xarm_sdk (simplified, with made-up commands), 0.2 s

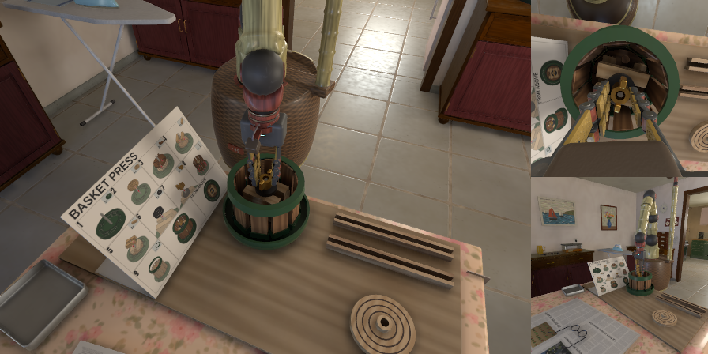R 378 228 957, -2 0 -100, -31 95 1, 32. Base. Camera 852 516 1519, -60 -36 -71, -52 86 0
arm.set_servo_cartesian([377.7, 227.6, 956.6, 179.3, -1.2, -162.0])
arm.set_gripper_position(208)
base.move(0.0, 0.0, 0.0)

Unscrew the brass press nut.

arm.set_servo_cartesian([379.2, 225.9, 956.9, 179.7, -0.7, -161.8])
arm.set_gripper_position(422)
base.move(0.1, -0.1, 0.0)
